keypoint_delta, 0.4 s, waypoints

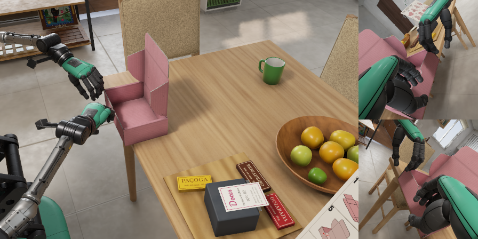R -233 754 838, 8 91 42, 17 -42 89, 26, tips 15 26 124, 21 67 125, 4 68 125, -13 68 122, -28 70 110. L -281 742 971, 33 93 -18, -77 38 51, 26, tips 15 -26 124, 21 -67 125, 4 -68 126, -13 -68 122, -28 -70 110. Base. Camera 1591, 2 65 76, 100 -3 0

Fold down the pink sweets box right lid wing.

R515547503499503491501501500t500500501i500500500m500499499r500500500l500500500 L505561495504499495498501501t500500500i500500500m500500500r500499500l500499500 B500500500
